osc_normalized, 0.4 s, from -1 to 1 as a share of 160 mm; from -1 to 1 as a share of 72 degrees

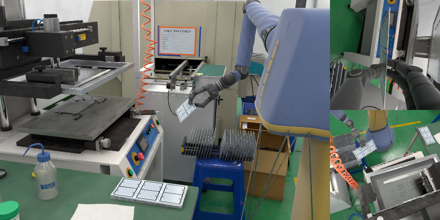R 484 -477 848, 82 20 -54, 54 6 84, 0, tips 0 -9 176, 15 9 178, -15 10 178. Camera 401 1358 1413, 13 -94 -32, -99 -14 1

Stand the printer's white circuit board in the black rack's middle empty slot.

[-0.423, -0.318, -0.247, -0.018, 0.177, -0.019, 1.00, 0.000, 0.000, 0.000, 0.000, 0.000, 0.000, 0.000, 0.000, 0.000]
